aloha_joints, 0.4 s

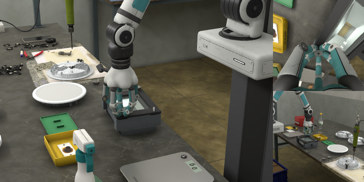R joints 0 31 118 0 31 -144, 518 0 90, 0 0 -100, -80 60 0, 21, tips 0 -18 146, 17 -6 146, 11 15 146, -11 15 147, -18 -6 146. Torso joints 677. Camera 1080 1187 716, -42 -82 -39, -89 46 0
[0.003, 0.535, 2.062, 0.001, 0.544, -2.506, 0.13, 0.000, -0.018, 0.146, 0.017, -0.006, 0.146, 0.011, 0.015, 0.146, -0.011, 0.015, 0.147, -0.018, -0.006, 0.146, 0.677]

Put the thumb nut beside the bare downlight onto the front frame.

[0.002, 0.537, 2.060, 0.000, 0.546, -1.659, 0.04, 0.000, -0.009, 0.142, 0.006, -0.001, 0.140, 0.004, 0.006, 0.140, -0.003, 0.003, 0.139, -0.007, -0.002, 0.141, 0.677]
